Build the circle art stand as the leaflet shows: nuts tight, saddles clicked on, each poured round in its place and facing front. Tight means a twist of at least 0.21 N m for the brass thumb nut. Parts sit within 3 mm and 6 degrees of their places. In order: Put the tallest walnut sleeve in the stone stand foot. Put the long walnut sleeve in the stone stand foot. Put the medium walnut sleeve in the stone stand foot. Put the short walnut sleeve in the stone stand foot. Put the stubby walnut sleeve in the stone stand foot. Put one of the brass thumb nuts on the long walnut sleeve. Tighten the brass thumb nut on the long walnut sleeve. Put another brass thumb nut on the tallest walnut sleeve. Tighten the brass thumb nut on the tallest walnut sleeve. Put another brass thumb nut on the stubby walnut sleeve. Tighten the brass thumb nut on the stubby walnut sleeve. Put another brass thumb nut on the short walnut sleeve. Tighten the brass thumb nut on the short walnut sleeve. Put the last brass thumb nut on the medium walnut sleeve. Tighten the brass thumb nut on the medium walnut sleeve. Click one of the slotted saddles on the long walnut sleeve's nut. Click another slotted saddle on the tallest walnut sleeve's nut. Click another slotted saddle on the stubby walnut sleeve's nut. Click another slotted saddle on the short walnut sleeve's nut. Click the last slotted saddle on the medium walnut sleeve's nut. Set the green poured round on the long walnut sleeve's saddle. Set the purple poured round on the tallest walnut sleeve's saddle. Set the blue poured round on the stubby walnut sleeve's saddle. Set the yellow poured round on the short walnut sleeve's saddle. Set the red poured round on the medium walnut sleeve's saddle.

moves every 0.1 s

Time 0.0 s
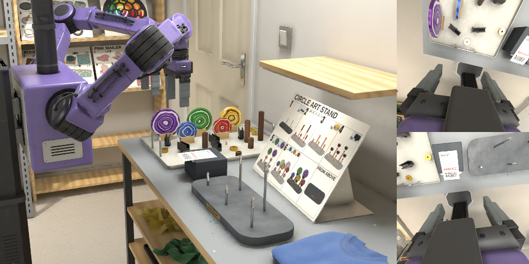C518 R485601632500600500543500410094e473547549 L458610705500600500543500410094e380548735

hold
R500497500 L500497500
R500491500e500491500 L500491500e500491500
R500481500e500482500 L500481500e500482500
R500472500e499474500 L500472500e500473499
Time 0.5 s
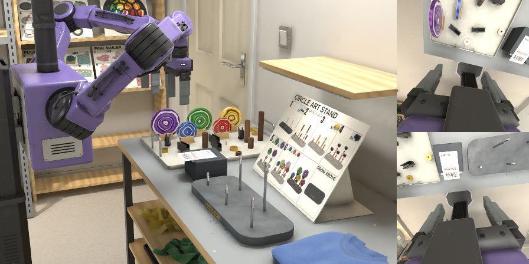C518 R485598632500600500543500410094e473545549 L458607705500600500543500410094e380546735

R499468500e499471500 L499468500e499471499
R500469500e499471500 L499469500e499471499
R500471500e500472500 L500470500e500472500
R500473500e500473500 L500473500e500472500
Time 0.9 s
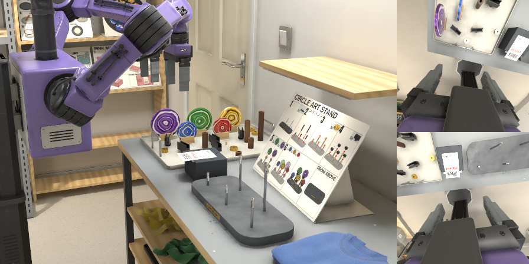C518 R485588632500600500543500410094e472536549 L458597705500600500543500410094e380536735

R500478500e501474500 L501478500e501475501
R500486500e502482499 L500487500e501482502
hold
R500499500
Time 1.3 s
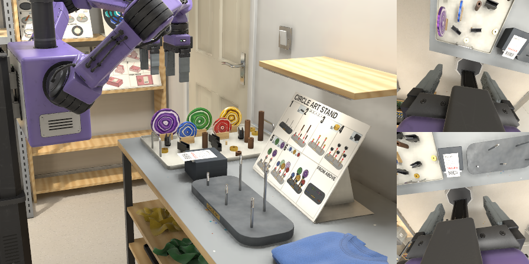C518 R485582632500600500543500410094e473529549 L458591705500600500543500410094e380529735

hold
L500499500
hold
hold
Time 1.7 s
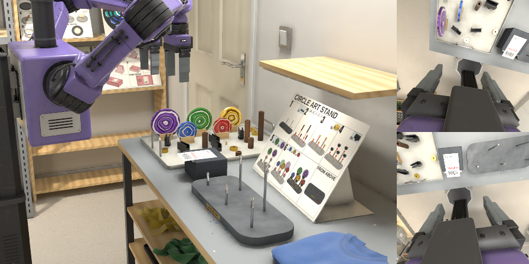C518 R485582632500600500543500410094e473529549 L458591705500600500543500410094e380529735

B504500500
B515500500
B529500500
B537500500
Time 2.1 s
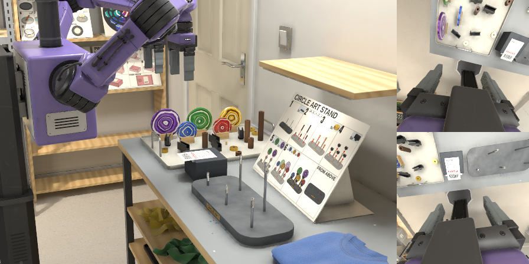C518 R491582634501600500543500410094e478529551 L463590708501600500543500410094e385529738

B533500500
B518500499
B505500496
B499500488
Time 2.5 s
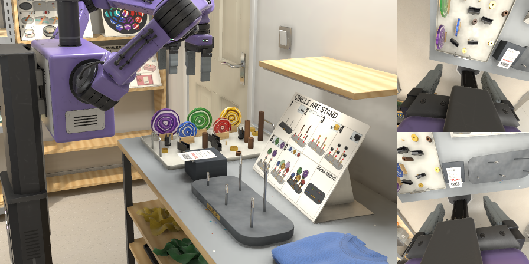C518 R500583638499600500542500409094e486529555 L473592711499600500542500409094e393529742

B499500478
R499499498 B499500468
L507503501 B500500459
B500500450
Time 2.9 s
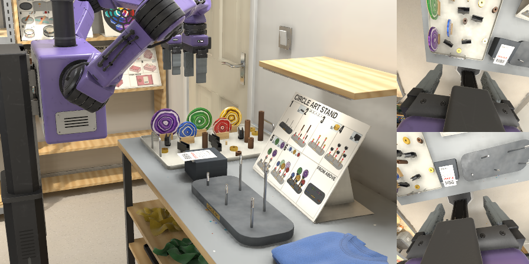C518 R499582627500600500533500406094e479529547 L480591703500600500533500406094e402529741

B500500442
R496498497 B500500436
B500500430
L501500499 B500500424
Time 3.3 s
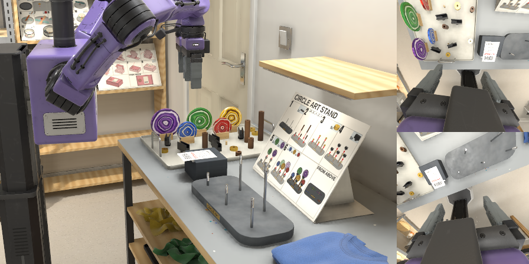C518 R497582607500600500515500401094e464529533 L492591685500600500515500401094e423529737

B500500419
B500500416
B500500414
R498499499 B500500412
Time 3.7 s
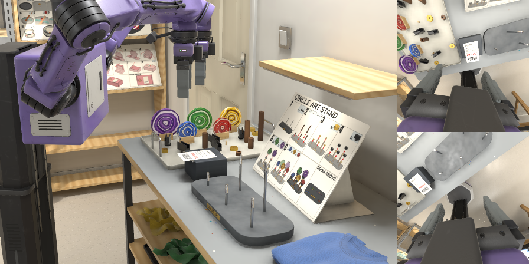C518 R490582583500600500491500400094e441529519 L504591660500600500491500400094e449529727

B500500412
B500500413
B500500416
B500500419
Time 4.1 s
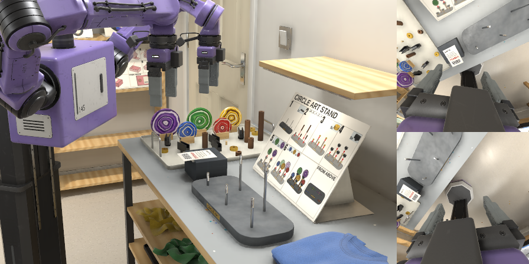C518 R479582563500600500470500404094e414529510 L509591635500600500470500404094e472529710

B500500424
B500500429
B500500436
B500500443
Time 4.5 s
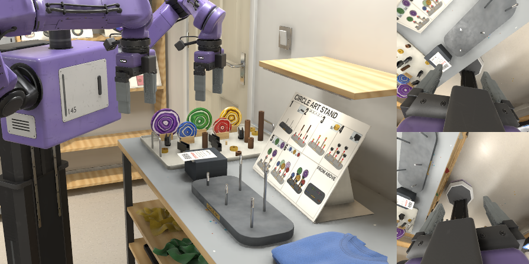C518 R463582545500600500450500413094e391529508 L508591609500600500450500413094e488529692

L500500501 B500500451
B500500460
B500500469
R501500501 L500500502 B500500478
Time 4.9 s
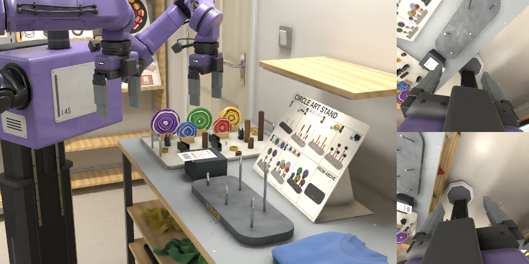C518 R455582538500600500441500419094e377529509 L506591597500600500441500419094e495529681

B500500488
L501500502
hold
hold
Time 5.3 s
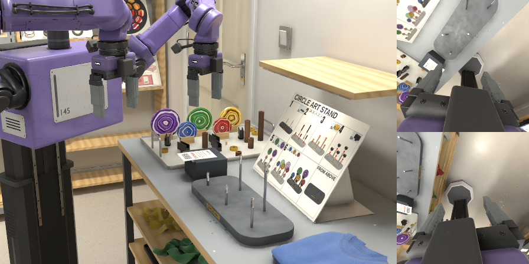C518 R454582537500600500440500420094e374529510 L506591596500600500440500420094e497529679

hold
R500500500
hold
hold
L502502513500497500500
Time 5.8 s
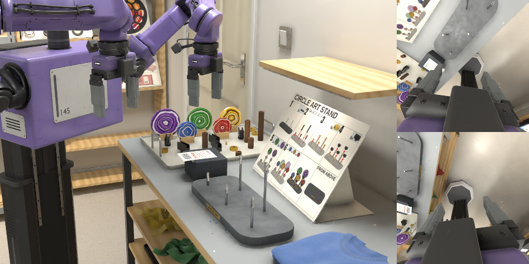C518 R454582537500600500440500420094e375529510 L506591596500600500440500420094e497529679

L505505528500494500500
L509508548500489500500e499523547
L511510562500486500500e503543560
L512512572500484500500e505567568
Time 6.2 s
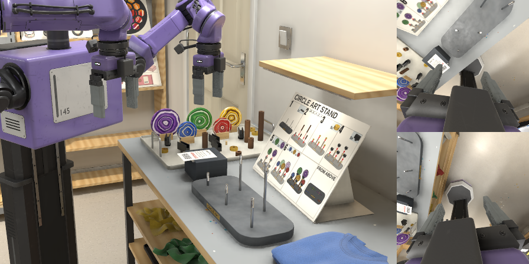C518 R454582537500600500440500420094e375529510 L508593608500600500448500414094e496535692

L513513576500483500500e501584567
L514514576501482500500e494592559
L514514576501482500500e484594550
L515514577502482500500e475588541
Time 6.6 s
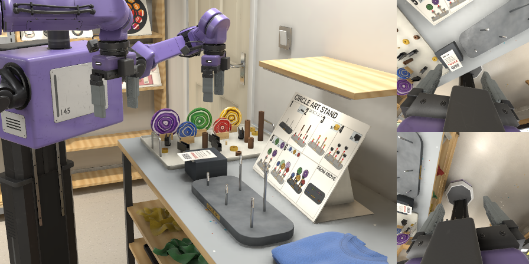C518 R454582537500600500440500420094e375529510 L513598636500600498468498405094e495565713

L514514578501482500500e464573533
L515514579502481500500e454553532
L515514580502481500500e447533531
L515513580502481500500e443517529
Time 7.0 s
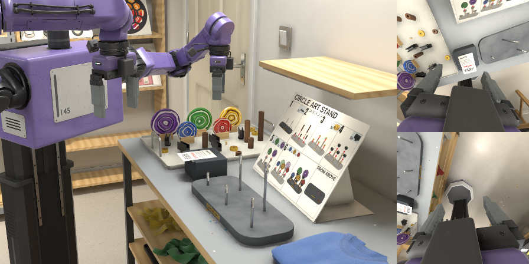C518 R454582537500600500440500420094e375529510 L518603662500600498489498401094e481587724

L515512580502481500500e443507526
L514512579502482500500e448500520
L514513580502482500500e453497515
L514513579502482500500e458493512
